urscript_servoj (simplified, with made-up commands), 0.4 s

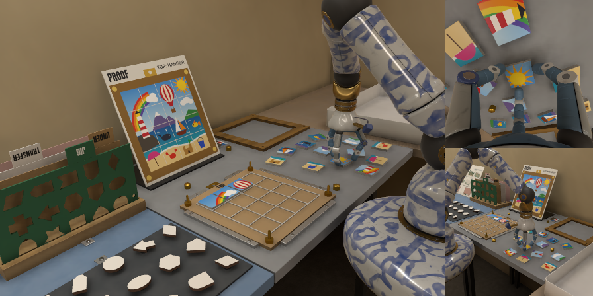R joints -20 38 -60 118 44 50 -111, 410 -187 841, 0 0 -100, 71 70 0, 53, tips 0 -34 147, 30 17 147, -30 17 147. Torso joints 466. Base. Camera -178 769 1321, 71 -59 -37, -66 -75 -6
servoj([-0.3463, 0.6649, -1.0504, 2.0623, 0.7711, 0.8711, -1.9348])
rq_move(160)
set_thumb([0.000, -0.034, 0.147])
set_index([0.030, 0.017, 0.147])
set_middle([-0.030, 0.017, 0.147])
set_torso([0.466])
set_base([0.000, 0.000, 0.0000])

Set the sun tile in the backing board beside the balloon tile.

rq_move(201)
set_thumb([0.000, -0.029, 0.147])
set_index([0.025, 0.014, 0.147])
set_middle([-0.024, 0.014, 0.146])
